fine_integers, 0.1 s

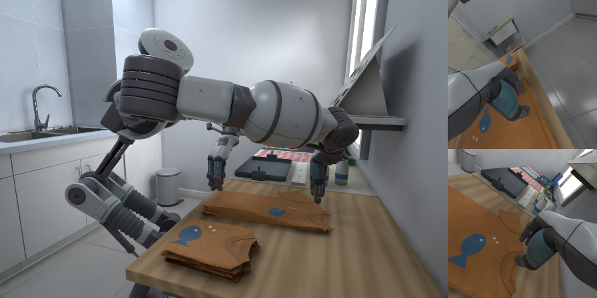R 720 -411 75, 2 2 -100, 28 96 3, 37, tips 21 29 153, 30 87 155, 6 87 155. L 409 -315 73, 0 0 -100, 28 96 0, 37, tips 22 -29 153, 30 -87 155, 6 -87 154. Base. Camera 429 -1160 358, 0 98 -19, 100 1 1
72047,-41100,7491,4490,30971,419,3725,2141,2933,15291,3002,8706,15486,583,8692,15470,40867,-31458,7340,-4515,-31061,42,3693,2152,-2939,15300,2982,-8670,15450,589,-8674,15421,0,0,0

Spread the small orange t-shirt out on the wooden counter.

72484,-39454,6791,4490,30971,419,3688,2167,2941,15277,2997,8696,15488,586,8669,15490,41469,-29711,6540,-4518,-31083,151,3710,2170,-2920,15302,2979,-8721,15477,585,-8718,15443,1,0,-1
